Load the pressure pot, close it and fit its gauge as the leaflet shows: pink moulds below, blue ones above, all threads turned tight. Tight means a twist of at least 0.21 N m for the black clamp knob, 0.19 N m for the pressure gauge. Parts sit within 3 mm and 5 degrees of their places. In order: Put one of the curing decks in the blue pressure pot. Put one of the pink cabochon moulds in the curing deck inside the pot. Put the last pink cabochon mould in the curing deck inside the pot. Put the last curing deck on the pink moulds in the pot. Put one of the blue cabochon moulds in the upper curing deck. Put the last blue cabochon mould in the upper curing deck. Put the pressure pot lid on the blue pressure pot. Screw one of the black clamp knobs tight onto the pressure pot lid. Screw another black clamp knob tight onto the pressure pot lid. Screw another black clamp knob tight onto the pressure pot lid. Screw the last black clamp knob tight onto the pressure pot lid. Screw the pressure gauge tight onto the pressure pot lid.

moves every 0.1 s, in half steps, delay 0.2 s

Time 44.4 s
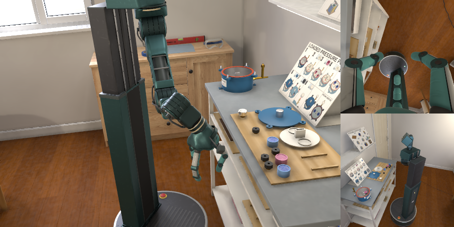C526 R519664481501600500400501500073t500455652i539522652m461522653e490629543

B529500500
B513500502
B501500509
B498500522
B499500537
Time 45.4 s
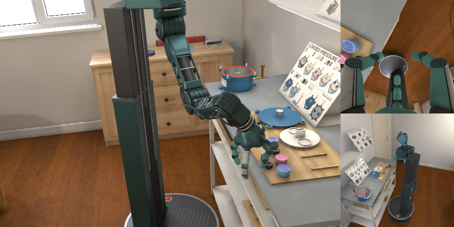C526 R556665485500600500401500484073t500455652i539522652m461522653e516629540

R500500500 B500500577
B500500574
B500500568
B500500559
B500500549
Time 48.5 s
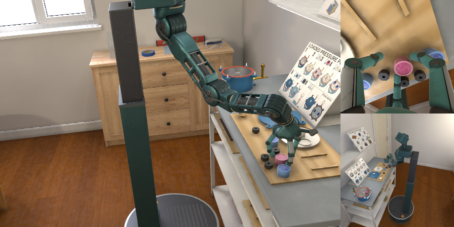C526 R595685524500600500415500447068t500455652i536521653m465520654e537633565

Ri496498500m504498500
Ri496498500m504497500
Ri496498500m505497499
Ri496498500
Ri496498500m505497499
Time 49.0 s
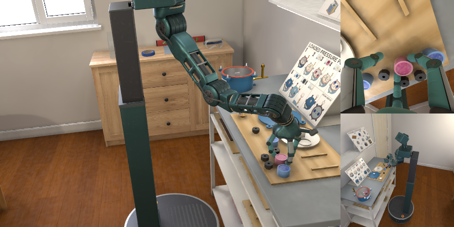C526 R595685524500600500415500447059t500455652i531518653m471517654e537633565

Ri496498499
Ri496498499
hold
R501496501
R499480504
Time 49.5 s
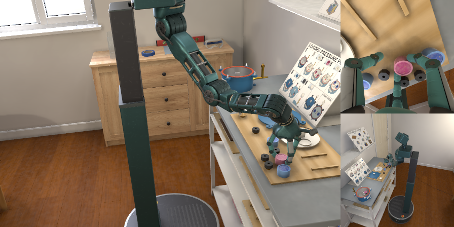C526 R595685524500600500415500447057t500455652i530517654m473516653e537633565

R499462510
R498452533500498500500
R497450561500494500500
R494460588500490500500
R492470605499488501500
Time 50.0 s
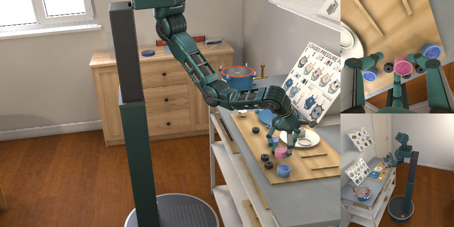C526 R595677529500600500416500446057t500455652i530517654m473516653e537635566

R491482612501488501500
R493486614501488501500
R493490614501490501500
R493490614500492500500
R490492614
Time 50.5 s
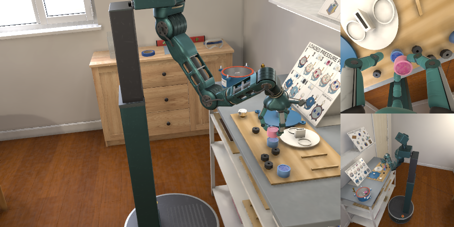C526 R593670556500600500422500438057t500455652i530517654m473516653e535645580

R490492614501496501500
R493492614501496501500
R493492614501494501500
R493492614503490500500
R491490612503488500500
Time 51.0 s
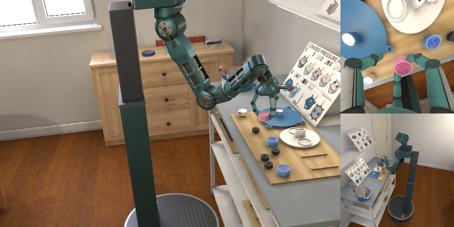C526 R591668586500600499425499434057t500455652i530517654m473516653e532651595

R491490612500484500500
R491490612500480500500
R493492614501476501500
R493492614501474501500
R491492612501470501500
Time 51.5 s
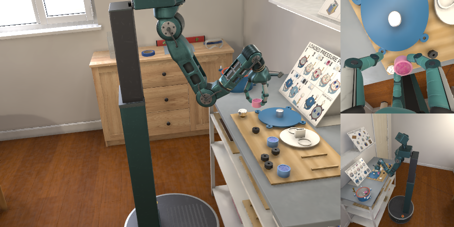C526 R590666615500600499435500424057t500455652i530517654m473516653e531654607

R491490612501468499500
R491490612501464499500
R491490612501462501500
R491492612501464501500
R493490614503468500500
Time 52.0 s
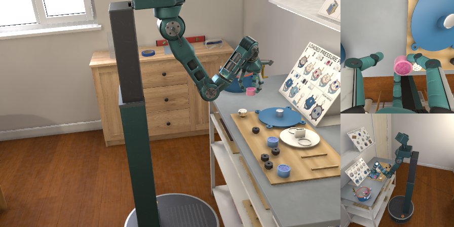C526 R588664645500600499459499409057t500455652i530517654m473516653e534652619

R493490614501474499500
R491490612500478500500
R491490612501480501500
R491490612503482500500
R491490612503484500500
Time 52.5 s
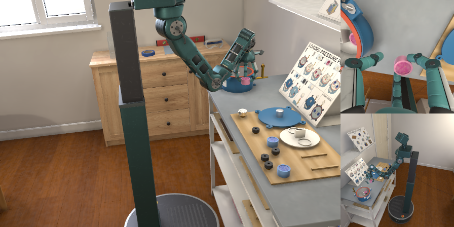C526 R586661674500600499483499401057t500455652i530517654m473516653e539647633

R491492612501484499500
R491490612501484499500
R491490612501484499500
R493490611500486500500
R493492611501488501500
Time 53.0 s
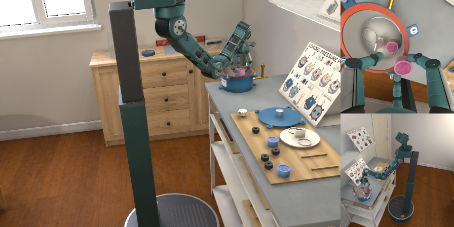C526 R584659704500600499499499400057t500455652i530517654m473516653e542638650

R494496604503490500500
R494500591501490499500
R494506570501492499500
R497508548
R500508524
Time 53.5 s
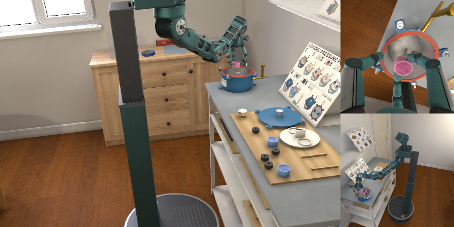C526 R583658731500600499509499400057t500455652i530517654m473516653e544624666

hold
hold
hold
R498510493
R496520489
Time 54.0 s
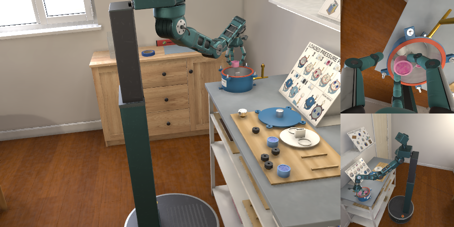C526 R583660735500600499510499401057t500455652i530517654m473516653e544619669

R498532490
R501540496
R501548499
R500550500
R500548500
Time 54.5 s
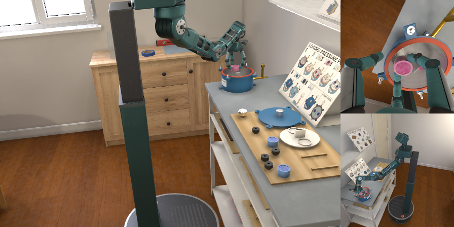C526 R582667734500600500510500400057t500455652i530517654m473516653e543623667

R500544500
R500538500
R500532500
R500526500
R499522499
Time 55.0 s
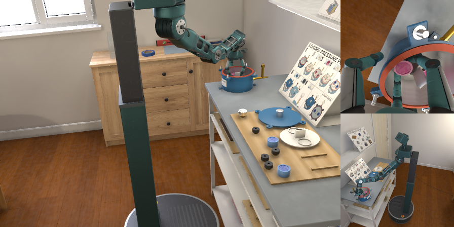C526 R582679734500600499510499400057t500455652i530517654m473516653e542625666

R500516500
R500512500
R500508500
R500506500
hold
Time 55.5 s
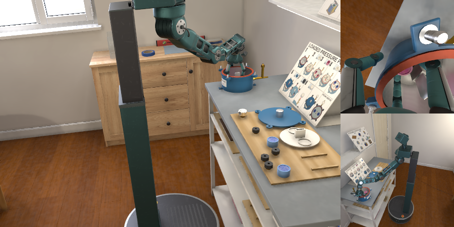C526 R582683734500600500510500400057t500455652i530517654m473516653e542625666

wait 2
Ri498499500m502499500
Ri499500500m501500500
R500498500t500499500i501501500m499500500
R501494499t500498500i502501500m499501500
R501478499t500497500i502501500m498501500
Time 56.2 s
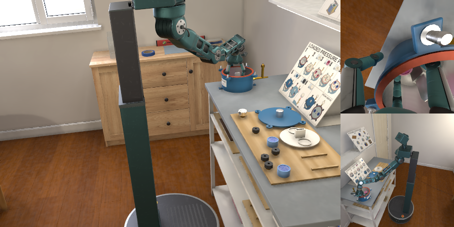C526 R582684734500600500510500400058t500455652i530517654m472516654e541625666

R499458499t500496500i502501500m497501500
R500436500t500495500i507504499m493504499
R499420499t500498500i507504499m491505499
R502404494t500501500i505503499
R503398484500500500500t500503500i502501499
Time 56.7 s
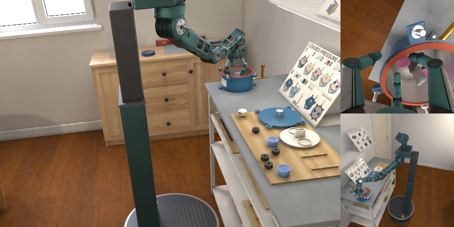C526 R582674734500600500510500401069t500450652i535520654m467519653e542625666

R511412454500502500500t500504500
R519436424500506500500t500504500
R525464402499508501500
R525486394499508501500
R526502389499508501500
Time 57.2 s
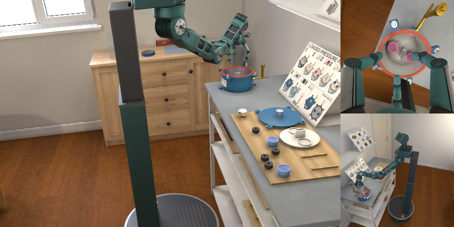C526 R585653723501600501507501400073t500455652i538522653m461522653e545625664

R526510389499508501500
R527512391499508501500
R527514391499508501500
R527512391499510501500
R527512391499510501500
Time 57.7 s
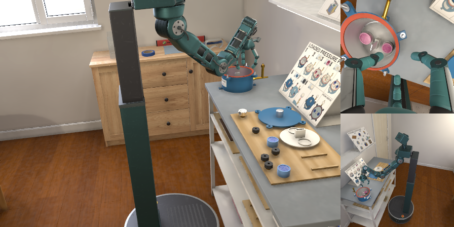C526 R591653694500600501500501400073t500455652i538522652m461522653e547635649

R527510391499514499500
R526512392499518499500
R526512392499522501500
R526510392499526501500
R527510391500530500500
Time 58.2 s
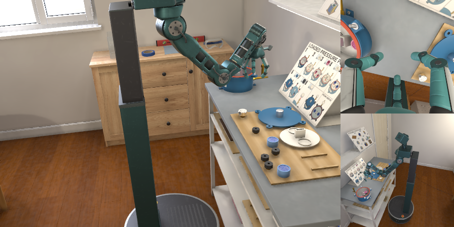C526 R598656666501600501487501401073t500455652i538522652m461522653e548641633

R527512391499530499500
R526512392497526500500
R526510392499522501500
R527510391500518500500
R527510391499514499500
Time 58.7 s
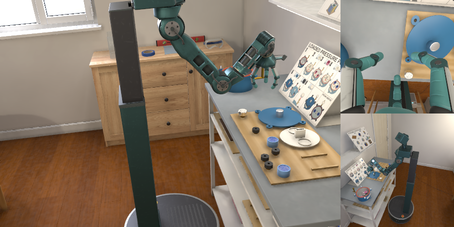C526 R604659637500600500464500407073t500455652i538522652m461522653e547644618

R526510392499510499500
R526510392500508500500
R527510391500506500500
R527512391
R527510391497498500500
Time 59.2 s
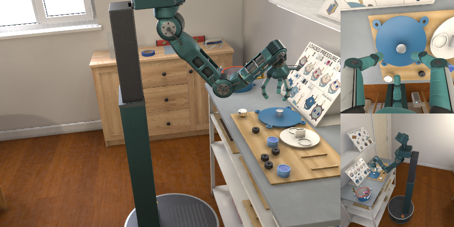C526 R611662609500600501454501411073t500455652i538522652m461522653e549643604

R526510392499496499500
R526510392499492499500
R525512394499490499500
R524514404500490500500
R520516417500494500500
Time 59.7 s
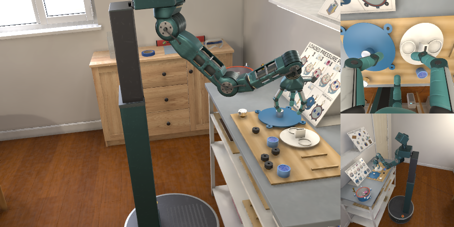C526 R617665580500600500457500410073t500455652i539522652m461522653e553635589

R516518437
R510518455499498499500
R504512477
R501506493
hold
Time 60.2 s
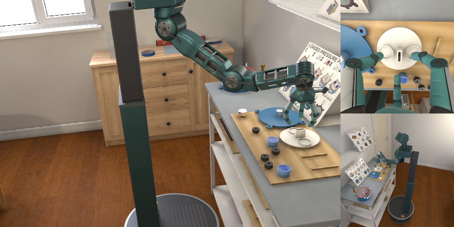C526 R621669562500600501461501408073t500455652i539522652m461522653e558625578

hold
R494514498499502501500t500503500i498499500m503498500
R488530495t500508500i493496500m508495500
R490542496500502500500t500512500i490494500m511494500
R494542500t500511500i490494500m510494499
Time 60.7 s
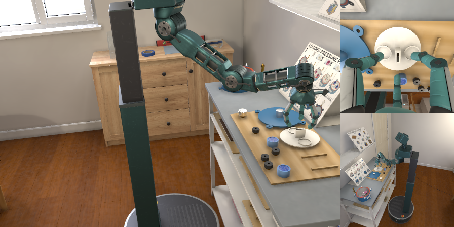C526 R620672562500600500460500408070t500457652i538522653m463522653e557625578

R497536500t500503499i496497499m505497498
R500528500t500501500i499499500m502499500
R500516500t500502500i498499500m502499500
Rt500507499i493496498m507496498
Rt500500501i499500500m501500500
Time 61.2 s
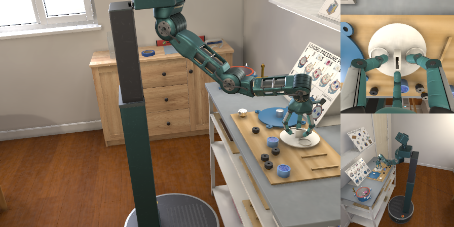C526 R619681561500600500460500408048t500467652i528516652m473516652e555627578

Rt500504499i495497499m505497499
Rt500501500i500500501m500500501
Rt500508500i495497501m505497501
Rt500510501i491495501m508495501
Rt500511500i490494500m510494500
Rt500506500i495497500m504497500
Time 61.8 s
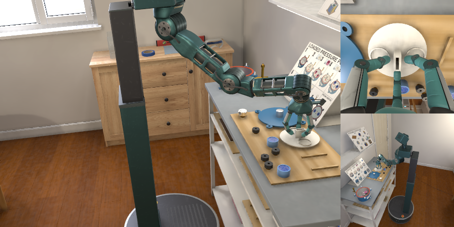C526 R619681561500600500460500408036t500474652i523514652m478513652e555628578

Rt500504498i494497497m506497497
Rt500507497i491495495m509495495
Rt500509496i488493494m512493494
R500496500
R500480503500502500500t500508496i489494494
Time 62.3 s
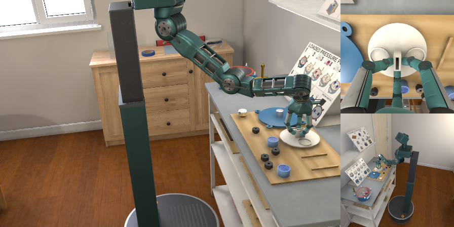C526 R619681561500600500460500408017t500483652i515509652m486508652e555628578

R498462511
R492450533t500509496m511494494
R485446556i488493494
R479452581500504500500
R474464599500508500500
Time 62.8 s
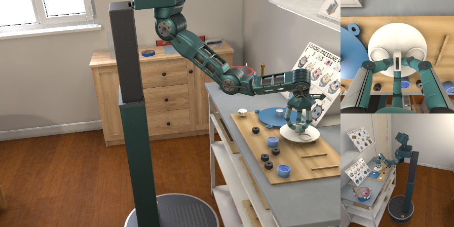C526 R619675564500600500459500409015t500484652i514508652m487508652e555629580

R473476609500510500500
R473482609500510500500
R473484609501508501500
R471484611
R473486609
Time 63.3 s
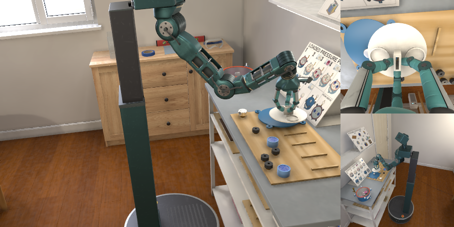C526 R613666589501600499453500412015t500484652i514508652m487508652e550640593

R473486609
R473486609500496500500
R471486608500492500500
R473484609501490501500
R473484609501490501500
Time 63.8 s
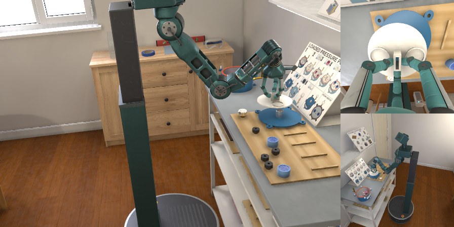C526 R606662618500600500452500412015t500484652i514508652m487508652e546645608

R473486609500492500500
R471486611500494500500
R470486610
R471484608
R473484609
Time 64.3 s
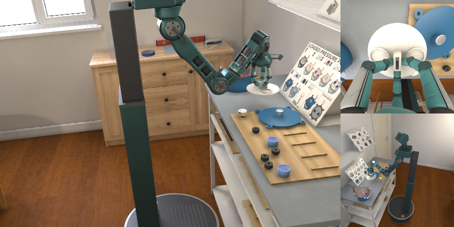C526 R599658647500600499459499409015t500484652i514508652m487508652e545646622

R473484609
R471486608
R473484609
R473484609
R473484609
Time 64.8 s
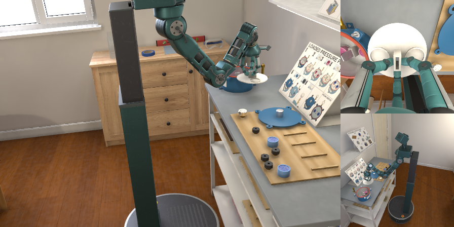C526 R592655675500600499460499409015t500484652i514508652m487508652e543643638

R471488608
R471492608
R474500599
R478510585
R484522561
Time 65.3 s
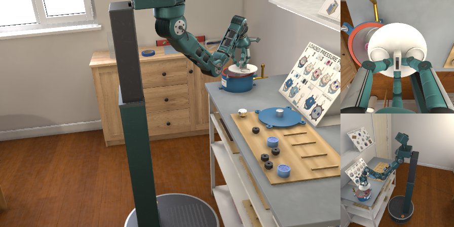C526 R585652704500600499460499409015t500484652i514508652m487508652e541636654

R491528535
R497520513
R499508504t500509495i489492493m511493494
hold
Ri489492493m510493494
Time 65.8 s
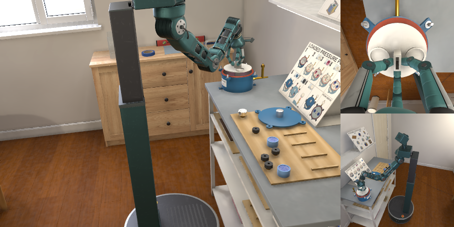C526 R582657718500600499460499409015t500484652i514508652m487508652e538633660

R499500499501500499500i489492494m510493494
R497506497501500496500i489492494m510493494
R497510497501500496500i489492494m510493494
R497514497t500509496i489492494m510493494
R500514497i489492494m510493494
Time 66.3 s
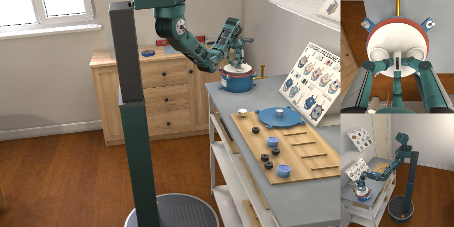C526 R582657718501600500460500409015t500484651i514508652m487508651e537634660

R501516499i489492494m510493494
R501516499i489492494
R500516500i489492494m510493495
R500514500i489492494m510493495
R500516500i489492493m510493494
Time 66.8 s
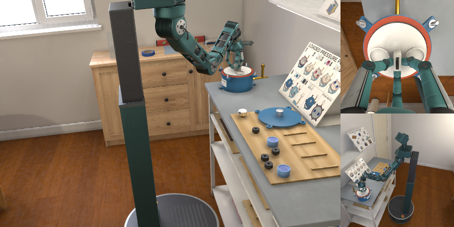C526 R582661718502600500460501409015t500484651i514508652m487507651e536637658

R500520500i489492494m510493494
R500526500i489492494m510493494
R499530499i489492494m510493494
R500528500i489492493m510493494
R500526500i489492493m510493494
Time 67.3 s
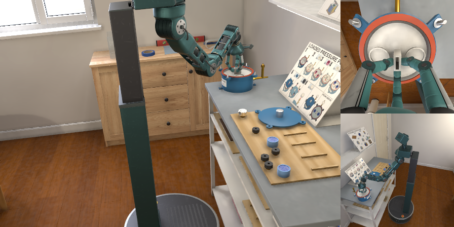C526 R582667718502600500460501409015t500484651i514508652m487507652e535638657

R500522500i489492493m510493494
R499518499i490492494m510493494
R500508500i490492494m510493494
Ri490492494m510493494
Ri490492494m510493495
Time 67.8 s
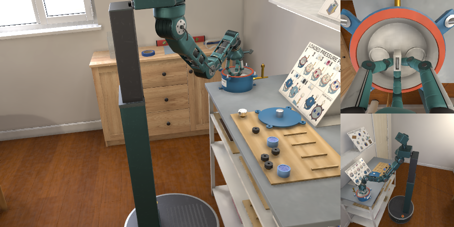C526 R582673718502600500460501409015t500484651i514508651m487507652e533640655

Ri490492494m510493495
R500500500t500507497i492494496m507495496
R500498500t500502499i497498499m503498499
Rt500499500i501500500m499500500
R500496500t500499500
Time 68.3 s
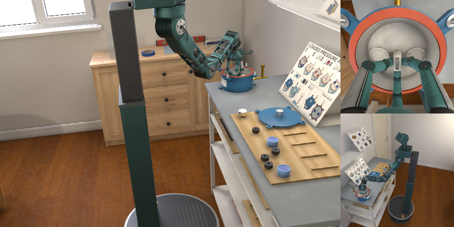C526 R582674718502600500460501409015t500484652i514508652m487508652e533640655

R500494500t500498500i501501500m498501500
R500478500i502501499
R500460497t500494500i505503500m494503500
R499440492t500489500i510506500m489506500
R500432479t500484500i514508500m485509500
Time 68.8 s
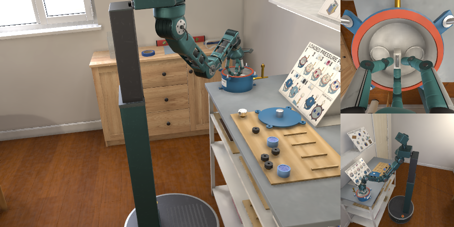C526 R582670718502600500460501409021t500481652i517510652m485509652e533640656

R505440449500504500500t500482500i516509500m483510500
R509460414500508500500t500485500i514508500m486508500
R510482395499510501500
R512494390499510501500
R513506389499512501500
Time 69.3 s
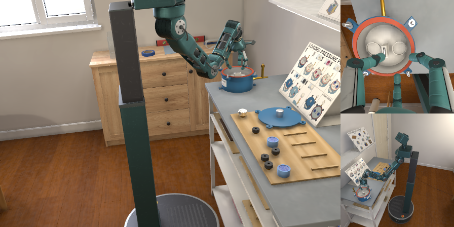C526 R583657705503600501456502410066t500458652i536521652m465520652e536639654

R512510390499514501500
R510512389499514501500
R512510390499514501500
R512510390499514501500
R512510390499516501500
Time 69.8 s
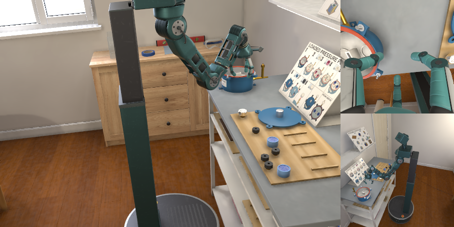C526 R585658677502600501446502416072t500456652i538522652m462522652e535647638

R512510390499516501500
R512510390499516501500
R512510390500516500500
R512510390499518499500
R510510392497518500500
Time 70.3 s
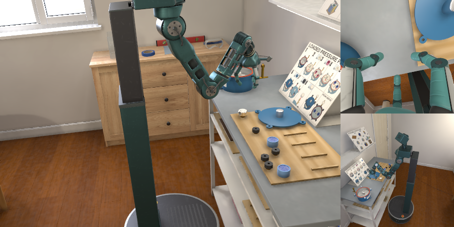C526 R587661648501600501435501424072t500456652i538522652m462522652e533652624

R510510392499516501500
R512510390499516501500
R512510390499516501500
R512510390499516501500
R512510390500516500500
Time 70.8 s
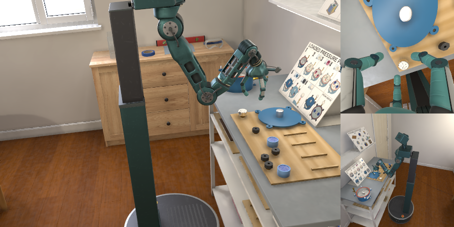C526 R590663619501600500424501435072t500456652i538522652m462522652e531654612

R512510390500516500500
R512508390497516500500
R512508390497514500500
R510510392500512500500
R510510392500512500500
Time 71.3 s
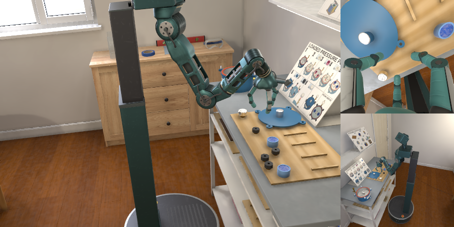C526 R592666591500600500416500446072t500456652i538522652m462522652e531653600

R509512393497512500500
R511512403497510500500
R509514414499508499500
R507518434
R504520456500504500500
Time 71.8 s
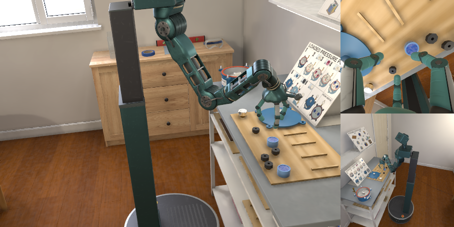C526 R594669564500600500411500455072t500456652i538522652m462522652e534648588

R501512477
R501504493
hold
hold
hold
